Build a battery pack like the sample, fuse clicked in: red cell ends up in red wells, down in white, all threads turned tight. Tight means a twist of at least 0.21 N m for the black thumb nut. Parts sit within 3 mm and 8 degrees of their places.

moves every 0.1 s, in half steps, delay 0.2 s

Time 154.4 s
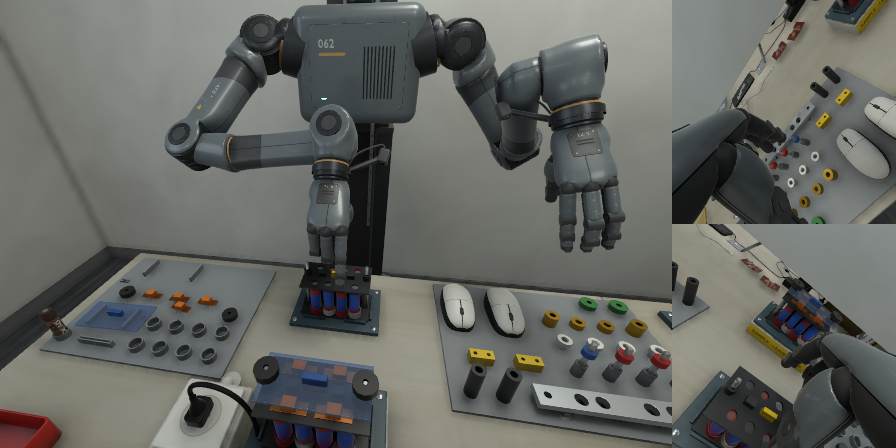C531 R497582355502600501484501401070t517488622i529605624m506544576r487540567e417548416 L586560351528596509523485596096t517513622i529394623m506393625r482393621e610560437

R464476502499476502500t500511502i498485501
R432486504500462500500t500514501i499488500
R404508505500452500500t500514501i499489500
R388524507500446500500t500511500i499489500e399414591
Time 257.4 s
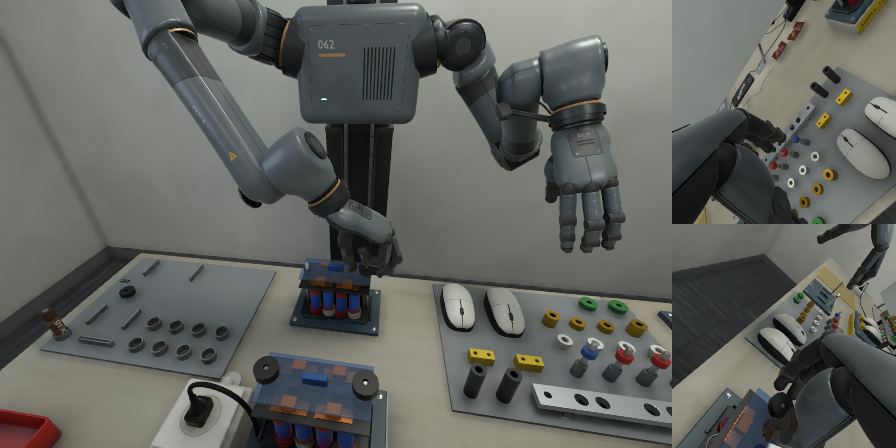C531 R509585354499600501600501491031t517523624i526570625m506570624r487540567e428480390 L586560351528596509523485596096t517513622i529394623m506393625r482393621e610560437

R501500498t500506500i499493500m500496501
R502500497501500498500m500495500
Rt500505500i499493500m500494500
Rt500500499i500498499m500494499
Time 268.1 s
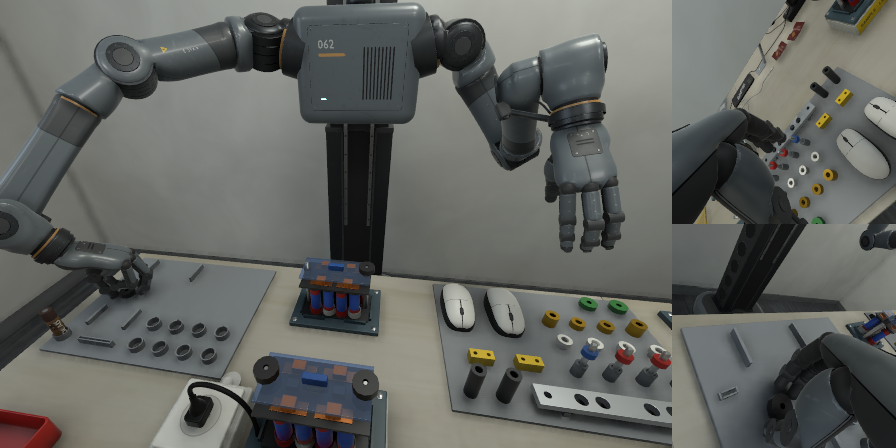C531 R388607366500600501592499539032t517523623i526571624m506571624r487540566e396509416 L586560351528596509523485596096t517513622i529394623m506393625r482393621e610560437

Rt500502500i500498500m500498500
Rt500504500i500496500m500496500
Ri500496500m500496500
Rt500504500i500496500m500496500
Rt500503500i500496500m500496500
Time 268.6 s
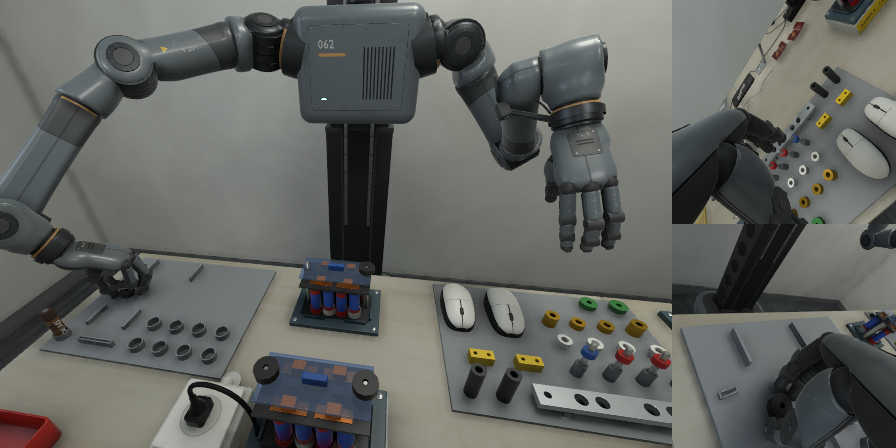C531 R388607366500600501592499539026t517526623i525568624m506567624r487540566e396509416 L586560351528596509523485596096t517513622i529394623m506393625r482393621e610560437

Rt500499500i500496500m500496500
Rt500501500i500499500m500499500
Rt500507498i500499499m500499499r500500499
Rt501513497i500497499m500498498r500500497
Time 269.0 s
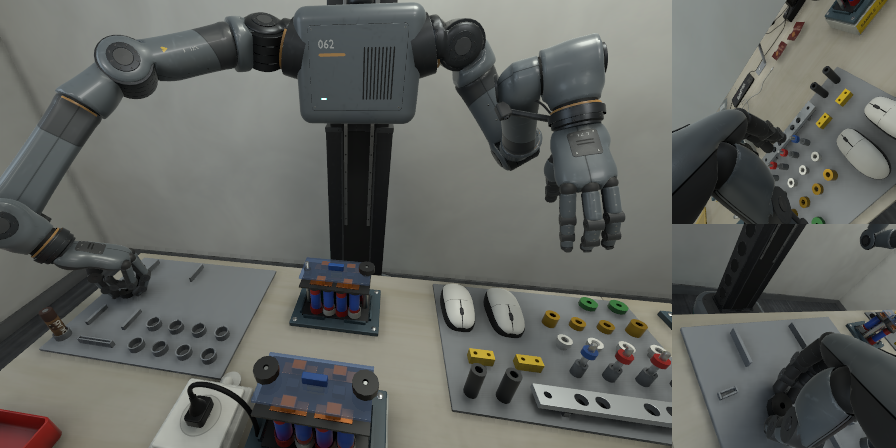C531 R388607366500600501592499539024t517525624i525565625m506565625r487540566e396509416 L586560351528596509523485596096t517513622i529394623m506393625r482393621e610560437

Rm500496498
Ri500494499m500494498r500500497
Rr500500497
hold
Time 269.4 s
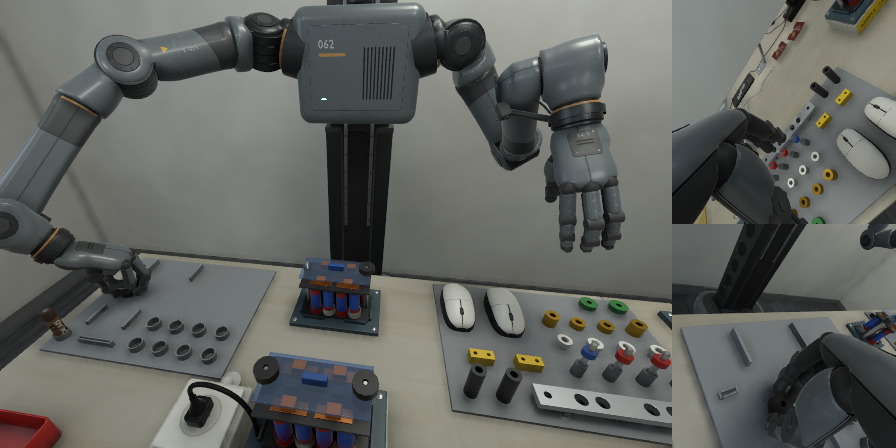C531 R388607366500600501592499539021t517528623i525566625m506566624r487540563e396509416 L586560351528596509523485596096t517513622i529394623m506393625r482393621e610560437

Rr500500497
hold
R502498501500498500500r500501497
R514484499500490500500
R533470496500480500500
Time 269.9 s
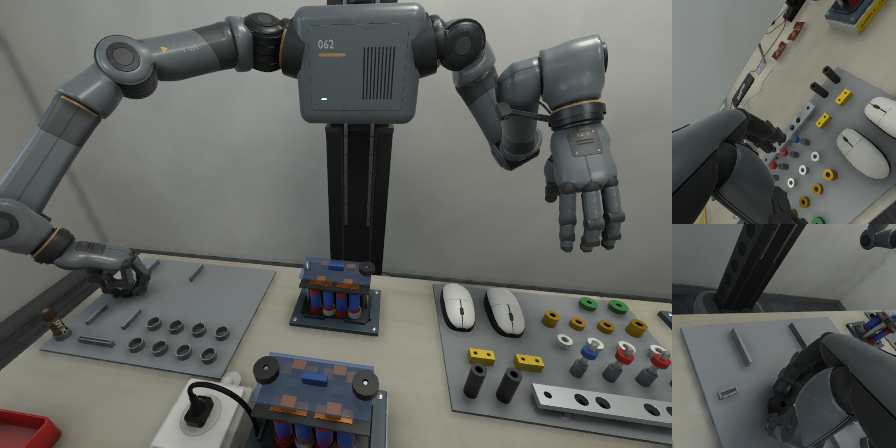C531 R388607366500600501592499540021t517528623i525565625m506565624r487541559e396509416 L586560351528596509523485596096t517513622i529394623m506393625r482393621e610560437

R561466492500460500500r500501498
R585468491500442500500
R598468489501432498500
R602468489503428499500
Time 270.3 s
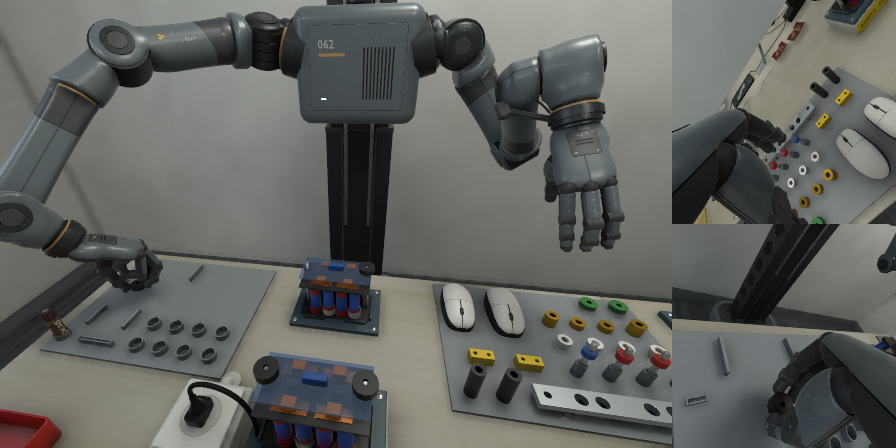C531 R401601365500600501577499564021t517528623i525565625m506565624r487542557e397501413 L586560351528596509523485596096t517513622i529394623m506393625r482393621e610560437

R605468489502426501500
R605466489500426500500
R604466490501428498500
R604468490501428498500
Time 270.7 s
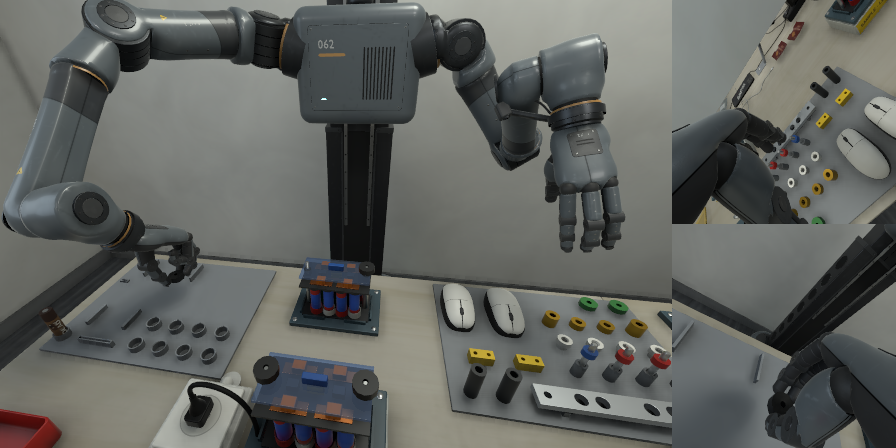C531 R423594363500600501530499595021t517528623i525565625m506565624r487542556e404494404 L586560351528596509522485596096t517513622i529394623m506393625r482393621e610560437

R603470488500428500500
R605468489500428500500
R605468489500428500500
R604468490500428500500
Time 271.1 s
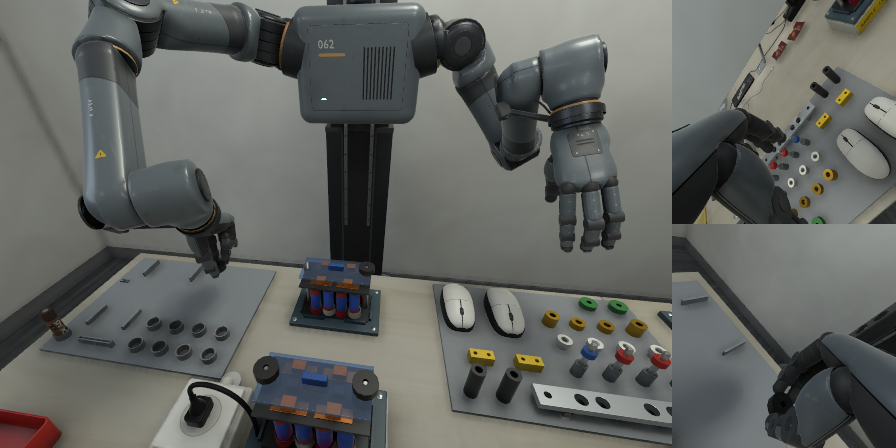C531 R446587361501600501475499597021t517528623i525565625m506565624r487542556e417489394 L586560351528596509523485596096t517513622i529394623m506393625r482393621e610560437

R604468490500428500500
R602468489500430500500e583470471
R593472489500436500500e579474478
R582480491500444500500
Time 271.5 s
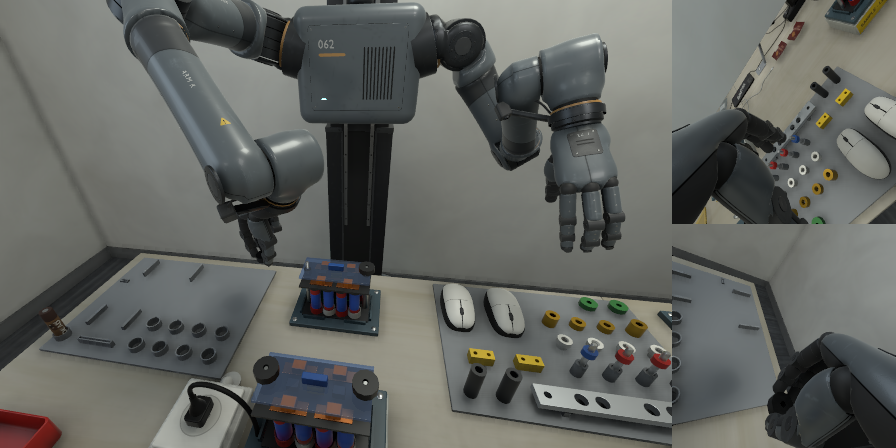C531 R468580358500600502428499570021t517528623i525565625m506565624r487542556e434483387 L586560351528596509523485596096t517513622i529394623m506393625r482393621e610560437

R560496494500458500500
R537512497500474500500
R517512499
R504504500499498497500
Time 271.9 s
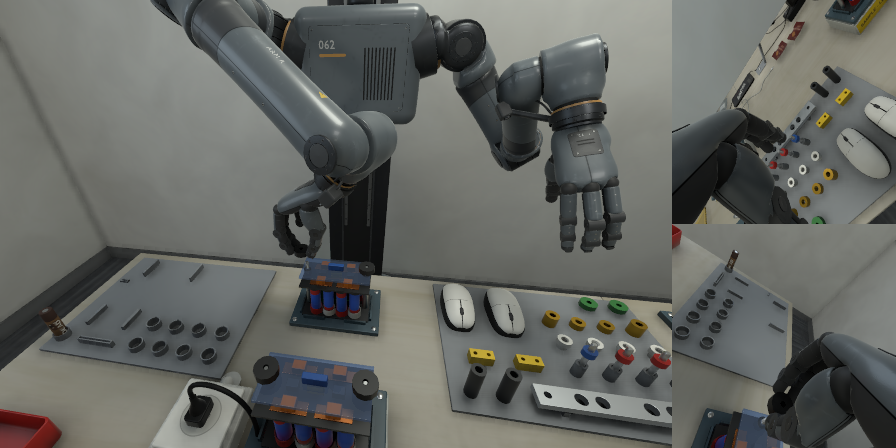C531 R482578357499600502409498542021t517528623i525565625m506565624r487542556e446482384 L586560351528596509523485596096t517513622i529394623m506393625r482393621e610560437

hold
R497500501500500500500
hold
R497504501
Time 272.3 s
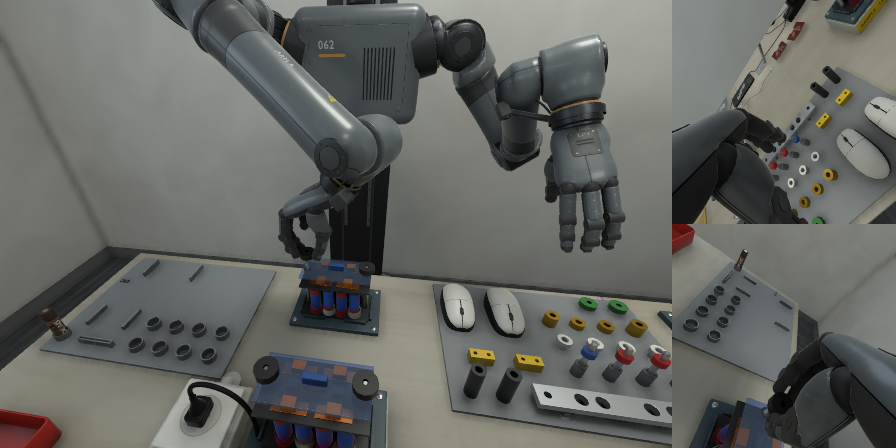C531 R483579357500600502409499541021t517528623i525565625m506565624r487542556e446482384 L586560351528596509523485596096t517513622i529394623m506393625r482393621e610560437

R497508501499500502500
R497510501
R500510500
R500510500
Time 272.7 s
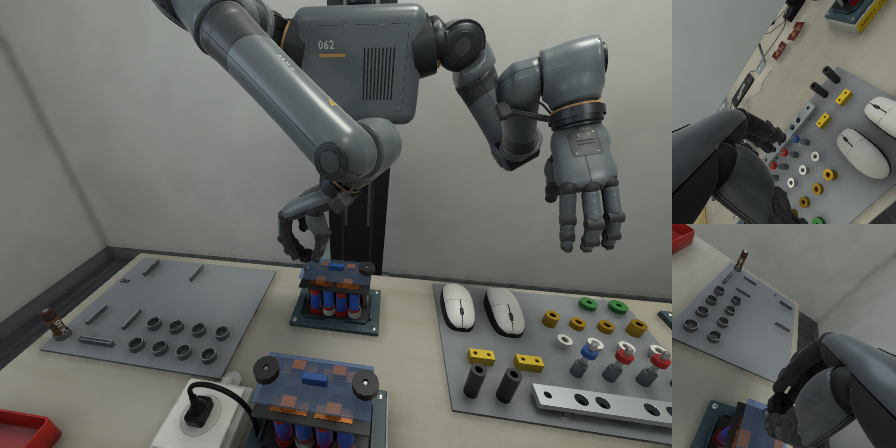C531 R482580357499600502409499541021t517528623i525565625m506565624r487542556e446483384 L586560351528596509523485596096t517513622i529394623m506393625r482393621e610560437

R500510500
R500510500
R499510502
R499508502
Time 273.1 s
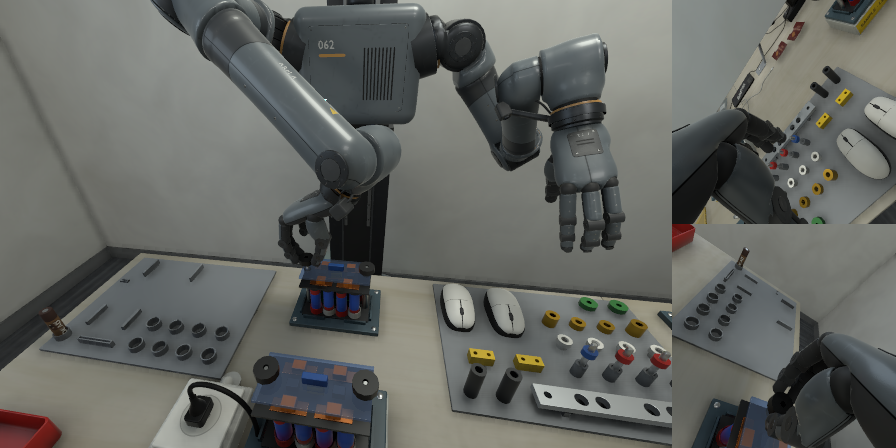C531 R482583357499600502409499541021t517528623i525565625m506565624r487542556e447485384 L586560351528596509523485596096t517513622i529394623m506393625r482393621e610560437

hold
R500500500
hold
hold
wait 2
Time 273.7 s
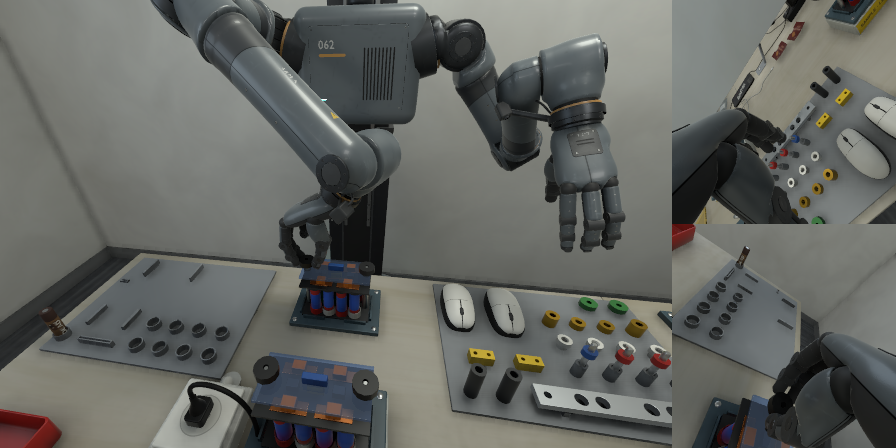C531 R482583357499600502409499541021t517528623i525565625m506565624r487542556e447485384 L586560351528596509523485596096t517513622i529394623m506393625r482393621e610560437

hold
R500500500500504500500
R499500502500522500500t501513497i500493498m500494498r500501500
R497502501500546500500t501514497
R497502501500576500500
R499502502500600500500t501514496
R499502502501612498500
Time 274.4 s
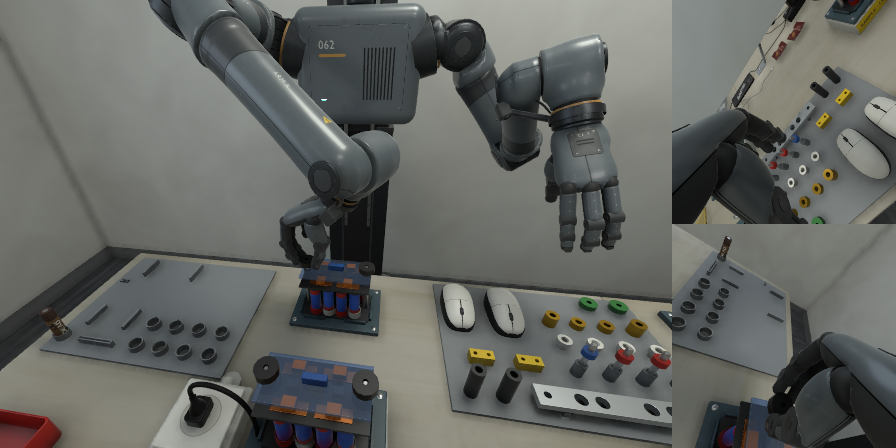C531 R482583357499600501422498563020t517528623i525564624m506565624r486543556e444489383 L586560351527596509523485596096t517513622i529394623m506393625r482393621e610560437

R497502501501614498500
R499502502500614500500e434514521
R499502502500614500500
R499502502500614500500
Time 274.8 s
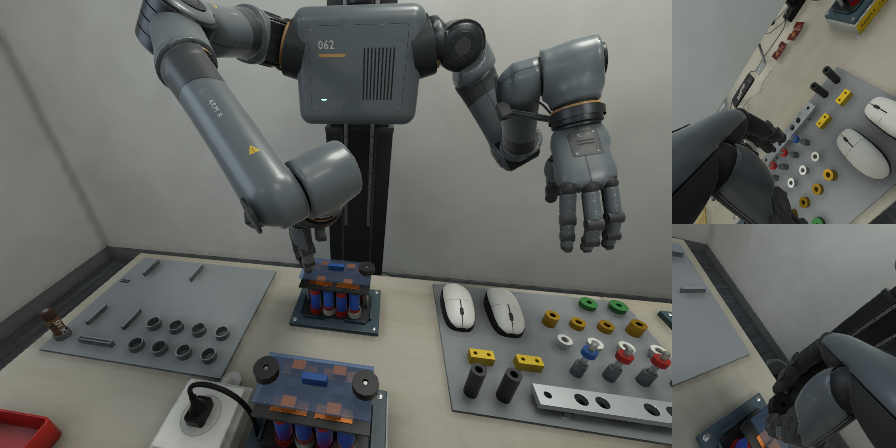C531 R482584358500600502494498600020t516528623i525564624m506565624r486543556e433495386 L586560351528596509523485596096t517513622i529394623m506393625r482393621e610560437

R499502502501614498500
R501502503499614497500
R501502503498614499500
R502502501500614500500e433470560
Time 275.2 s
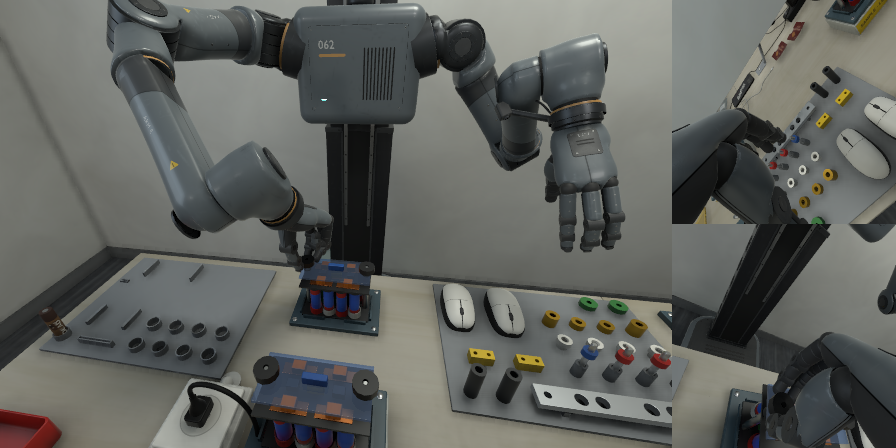C531 R482584358500600502571499570020t516528623i525564624m506565624r486543556e414495395 L586560351527596509523485596096t517513622i529394623m506393625r482393621e610560437

R500502500500614500500
R500502500500614500500
R502502501498610499500
R502500501498584499500
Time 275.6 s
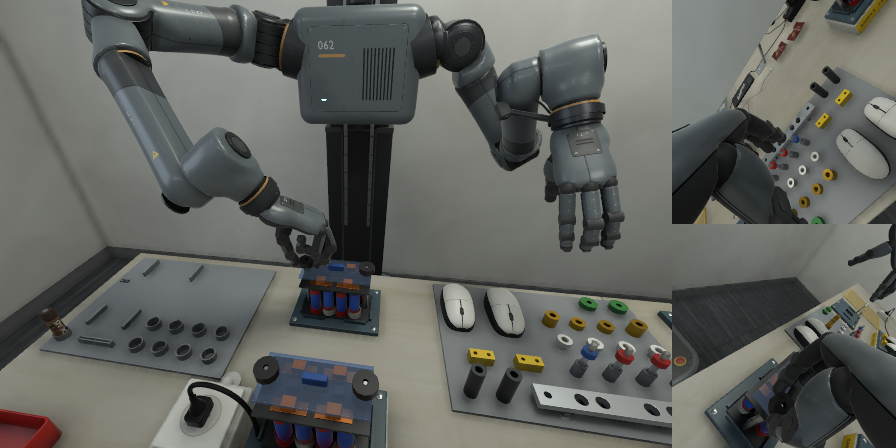C531 R483584359499600503600501492020t516528623i525564624m506565624r486543556e403487406 L586560351527596509523485596096t517513622i529394623m506393625r482393621e610560437

R501500498500556500500
R501502498500544500500
R501500498500540500500
R503498499498540499500t503514497m500493498e540462484
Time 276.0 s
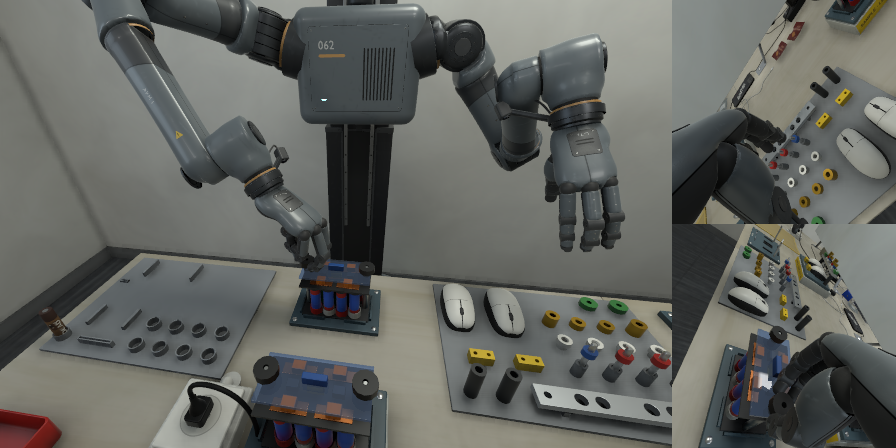C531 R483584358500600503579501438020t516528623i525564624m506565624r486543556e410472405 L586560351528596509522485596096t517513622i529394623m506393625r482393621e610560437

R504500498498558499500e529478487
R500500496499586502500t503512497i500495498e526498481
R498500499501606503500t503515496i500495498e510532476
R497502501502614504500e497570470
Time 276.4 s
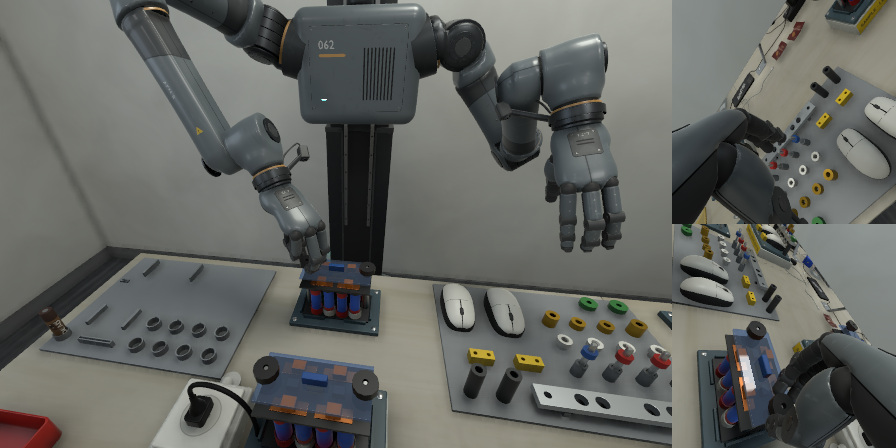C531 R483584358502600502548500412020t517527623i525563624m506564624r486543556e418467401 L585560351528596509523485596096t517513622i529394623m506393625r482393621e610560437

R496502500502614504500e517572461
R496502500501614503500
R498502499499608502500e563536454
R500502500499600502500
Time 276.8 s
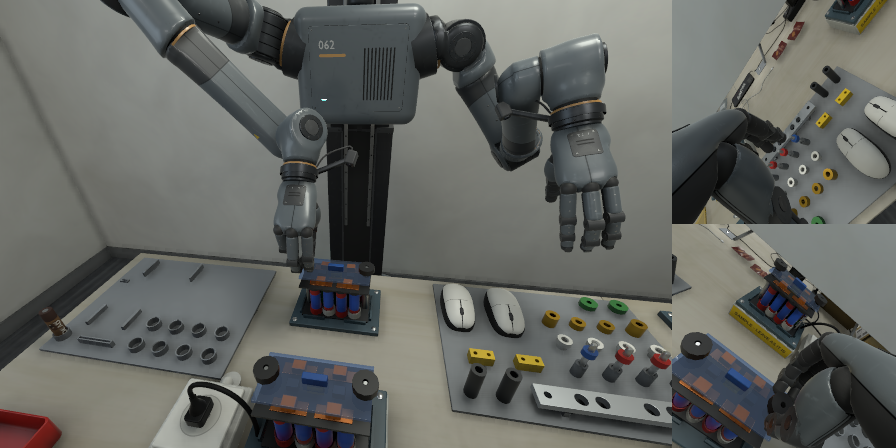C531 R483584358501600502465502406020t518528623i525564624m506564624r486543556e422480393 L586560351528596509523485596096t517513622i529394623m506393625r482393621e610560437

R500502500501572503500
R499500502502532501500t500514496
R499500502500508500500
hold
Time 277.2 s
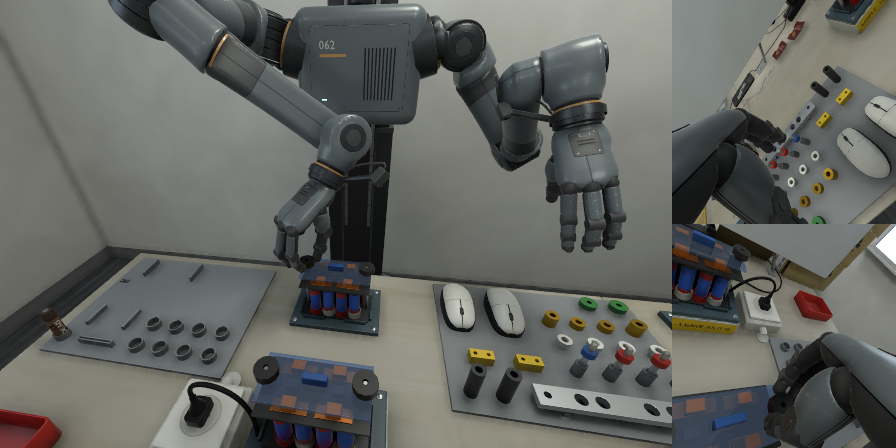C531 R483584357500600502417501445020t518528623i525564624m506564624r486543556e430485388 L586561351528596509522485596096t517513622i529394623m506393625r482393621e610560437

hold
Rt500507498i500497499m500497499
Rt501500500i500499500m500499500
Rt500499500i500501500m500501500
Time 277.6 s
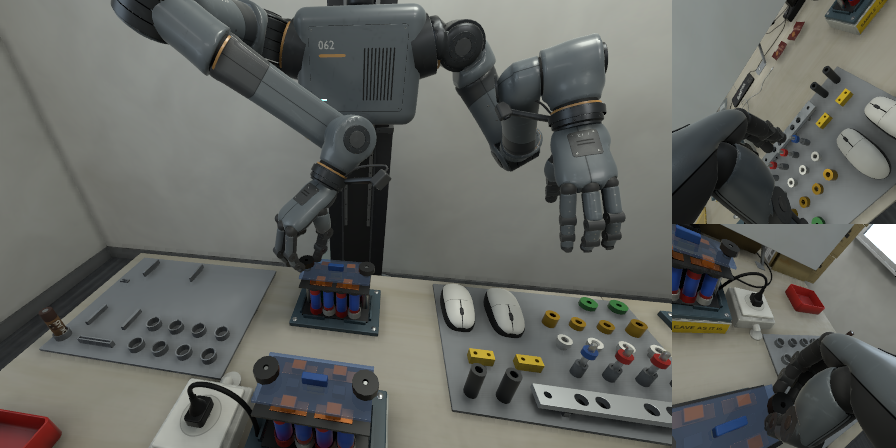C531 R483584357500600502416501446020t518528623i525565624m506565624r486543556e430486388 L586560351527596509523485596096t517513622i529394623m506393625r482393621e610560437

Rt500499500i500502500m500502500
Rt500498500i500502500m500503500
Rt500497500i500503500m500503500
hold
Rt500499500m500502500
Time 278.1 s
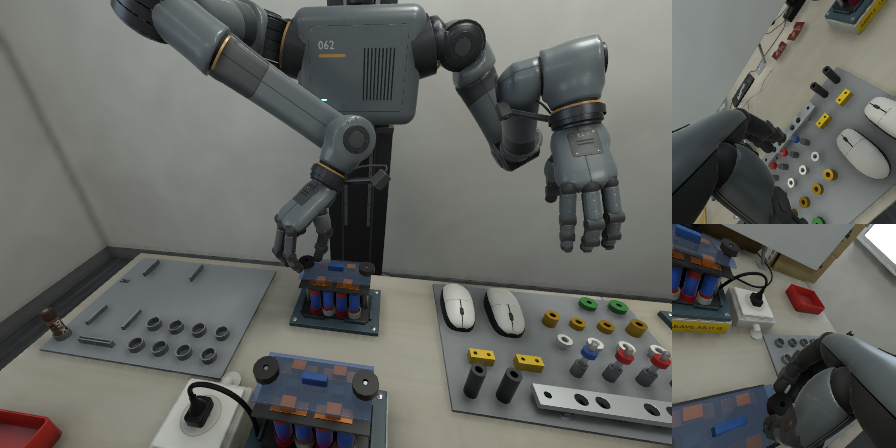C531 R483584358500600502416501445026t518525623i525567624m506568624r486543556e430486388 L586560351528596509523485596096t517513622i529394623m506393625r482393621e610560437

R500500500t499499500m500502500r500499505
Ri500501500
Rr500499505
R500498500r500499505
R500498500500488500500i500501500r500499505
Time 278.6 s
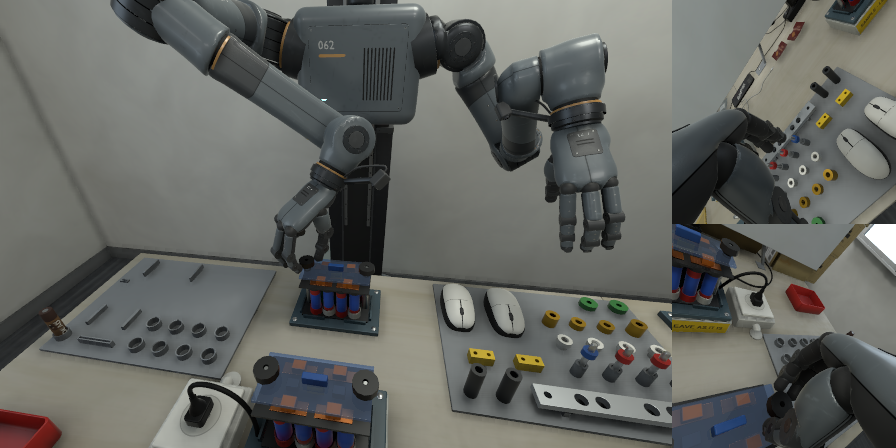C531 R483584358500600502416501445030t517523623i526569624m506570624r487542561e430486388 L586560351528596509523485596096t517513622i529394623m506393625r482393621e610560437

R500498500500468500500r500499504e490482508
R501498498500440500500
R501498498500410500500
R499500502501392498500e435472545
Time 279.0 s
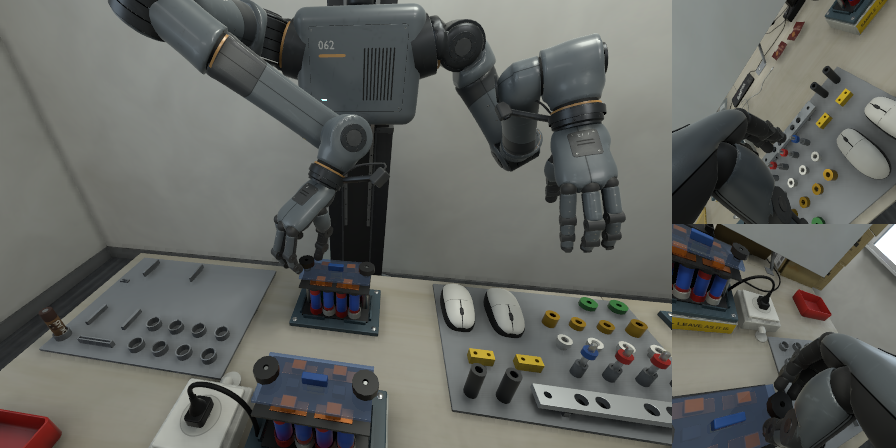C531 R483584357500600502427501432031t517523623i526570624m506570624r487541566e427482390 L586560351527596509523485596096t517513622i529394623m506393625r482393621e610560437

R500500504501386498500e419486556
R500500504501384498500e408510568
R498502503501386498500
R497500501499386497500
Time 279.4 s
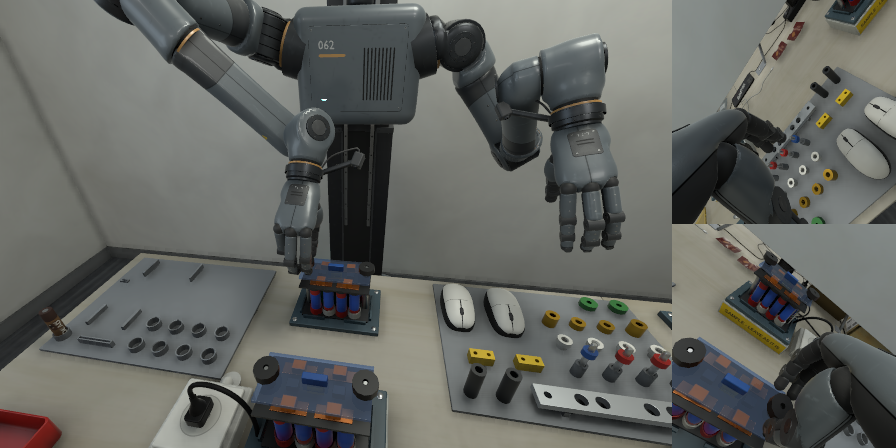C531 R483584358499600503499503400031t517523623i526570624m506570624r487541566e411480401 L586560351527596509523485596096t517513622i529394623m506393625r482393621e610560437

R498498499499386497500
R500498500499386497500
R500498500499386497500
R498498499501386498500e547486461
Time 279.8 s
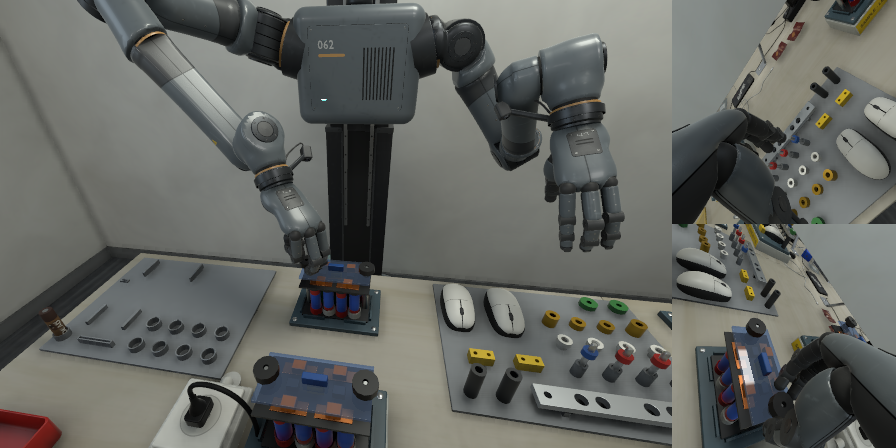C531 R483584358499600502575502434031t517523623i526570624m506570624r487541566e407476406 L585560351528596509523485596096t517513622i529394623m506393625r482393621e610560437

R499498497501386498500e540520457
R498500499502386501500e528552458
R496502500502386501500
R494502499502388501500
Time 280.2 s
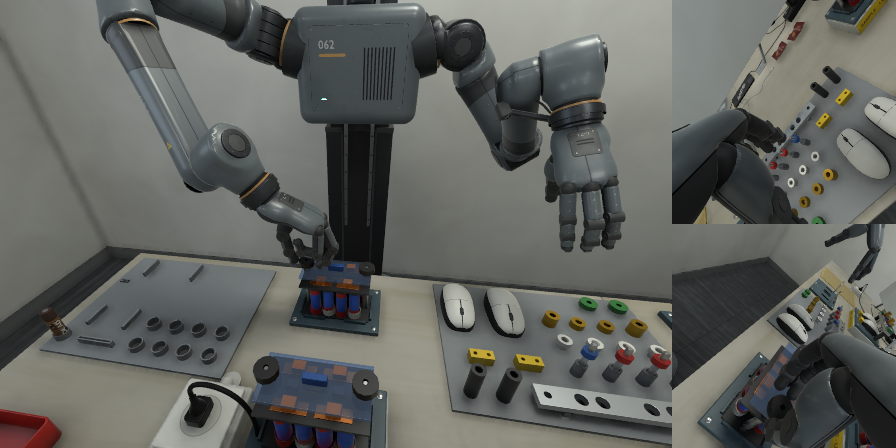C531 R483583359501600501599499514031t517523623i526570624m506570624r487541566e415479398 L586560351528596509523485596096t517513622i529394623m506393625r482393621e610560437

R499498497502388501500
R502498497501386503500
R504498498501384503500
R504498498500386500500
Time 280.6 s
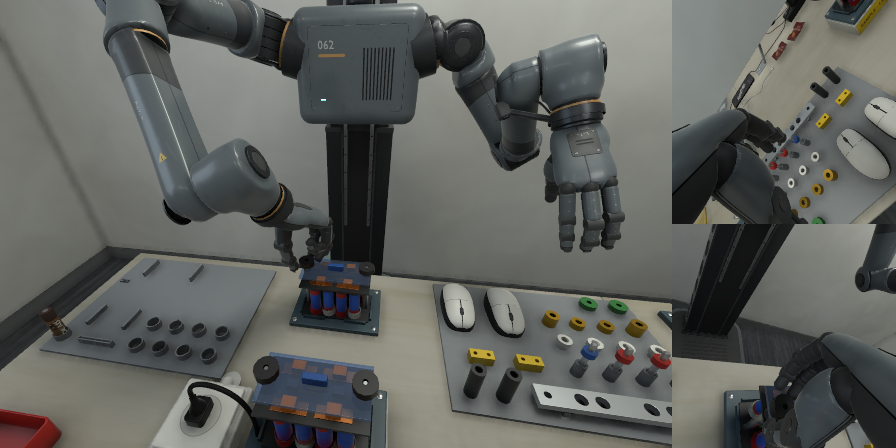C531 R482584358500600501554499584031t517523623i526570624m506570624r487541566e430485388 L586560351528596509523485596096t517513622i529394623m506393625r482393621e610560437

R504500498500386500500e580492480
R501500498502386501500
R504498498501386503500
R504498498499392502500
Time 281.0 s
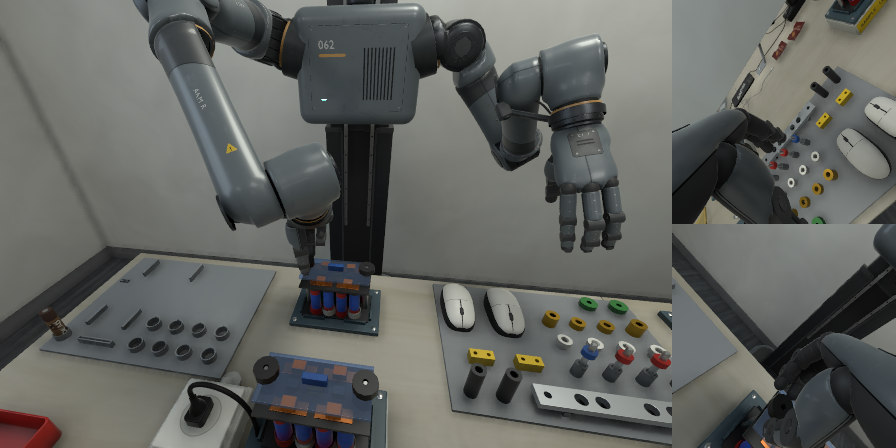C531 R481584358500600502471499596031t517523623i526570624m506570624r487541566e446484384 L586560351528596509523485596096t517513622i529394623m506393625r482393621e610560437

R503498499500400500500e541462506
R503500499500426500500
R503500499500466500500
hold
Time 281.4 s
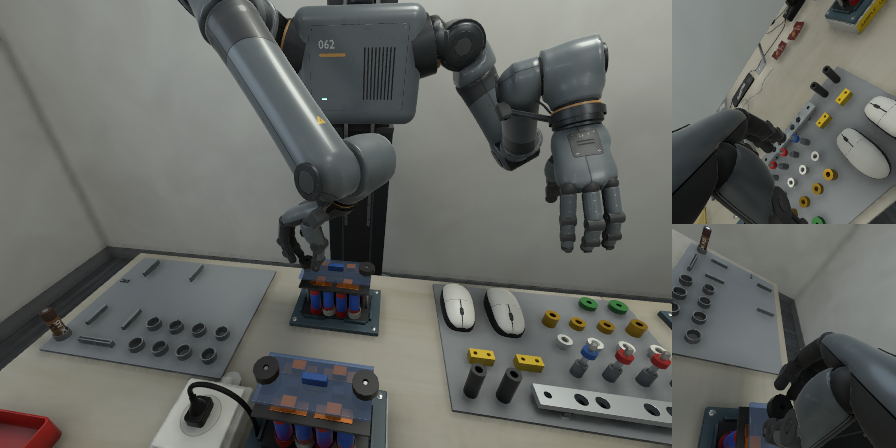C531 R481583357499600502412498548031t517523623i526570624m506570624r487541566e455477385 L586561351527596509523485596096t517513622i529394623m506393625r482393621e610560437

R500500500
hold
Rt500505500i500497500m500495500
hold
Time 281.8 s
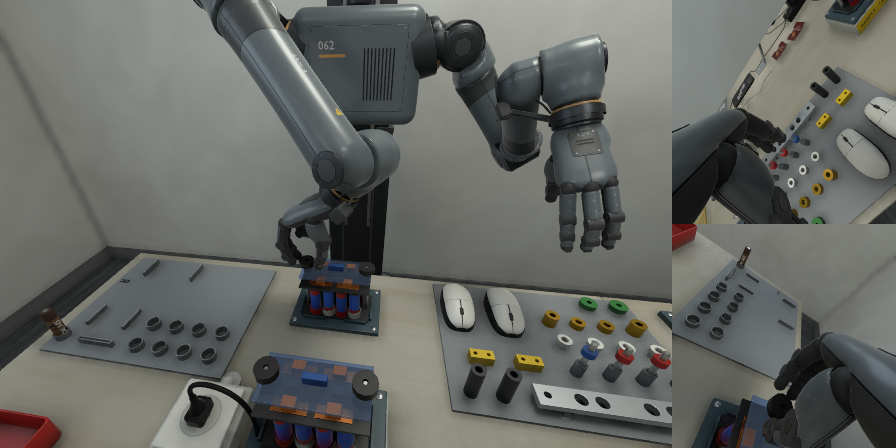C531 R482584357499600502409499541031t517523623i526570624m506570624r487541566e455477385 L586560351528596509523485596096t517513622i529394623m506393625r482393621e610560436

Ri500497500m500495500
Rt500499500i500497500m500495500
Ri500497501m500495500
Ri500497501m500500499
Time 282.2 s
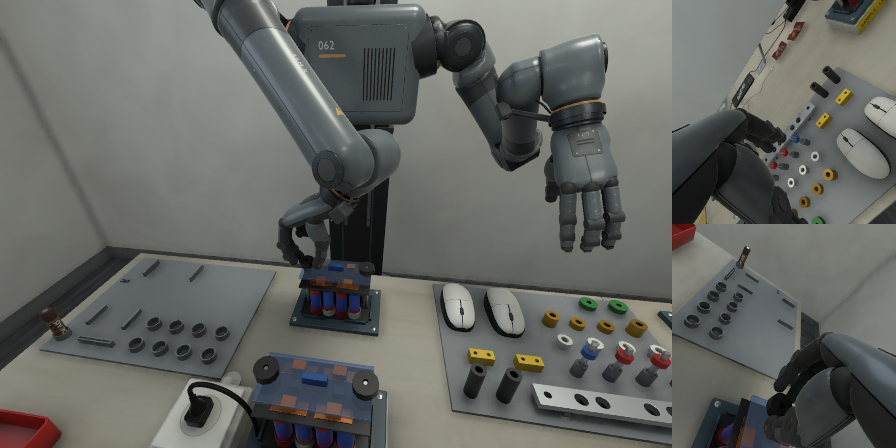C531 R482583357499600502409499541024t517526624i525567624m506565625r487541566e455477385 L586560351528596509523485596096t517513622i529394623m506393625r482393621e610560437

R500500500499512502500i500496500m500501500
R500500500499532502500i499494500
R500502500500560500500t500502500i500498500
R500502500499590497500t500507499i500497499m500497499
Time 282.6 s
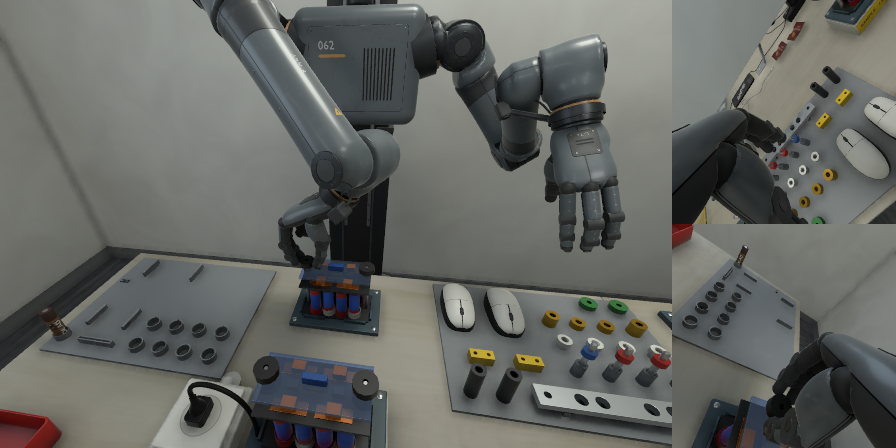C531 R482583357498600501412498547024t517524624i525564625m506565625r487541566e454478384 L586560351528596509523485596096t517513622i529394623m506393625r482393621e610560437

R499502502499608497500t501512498i500495498m500494498r500500497
R501500503500612500500t501516496i499492497m500492497
R501500503500612500500m500492497r500500497e426528511
R499500502498612499500t502516496i499491497m500491497r500500497
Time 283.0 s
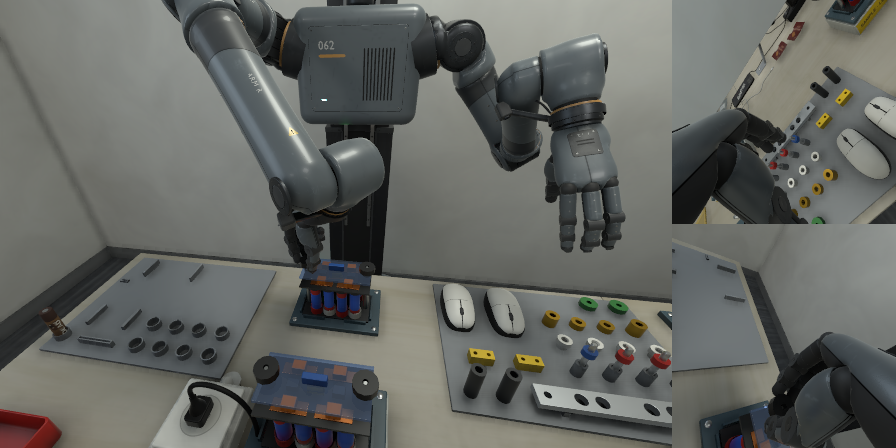C531 R482584358499600501463498593021t517527623i525562625m506564625r487541565e444486384 L586560351528596509523485596096t517513622i529394623m506393625r482393621e610560437

R499500502498612499500t502515496r500500497
R502500501501614498500
R502500501499614497500r500500497e418486544
R500500500498612499500
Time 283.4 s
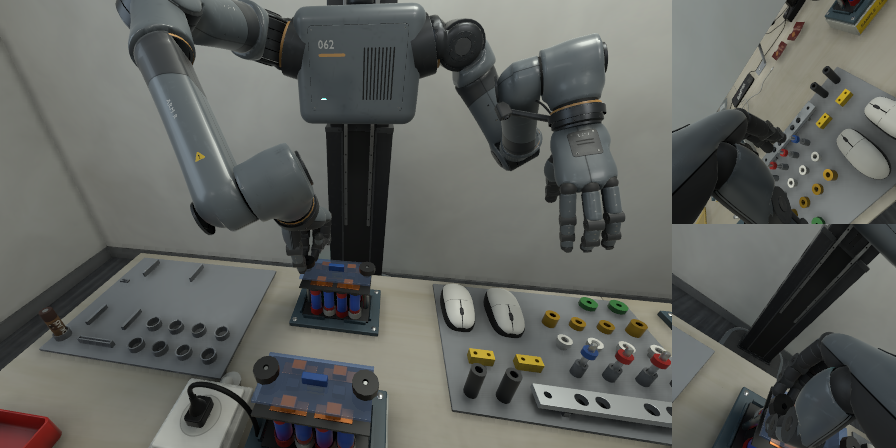C531 R482584358499600501546499589020t516527623i525562624m506564625r487541561e426488389 L586560351527596509523485596096t517513622i529394623m506393625r482393621e610560437

R500500500500612500500
R500500500498614499500r500501498
R500500500497614501500
R500500500497614501500
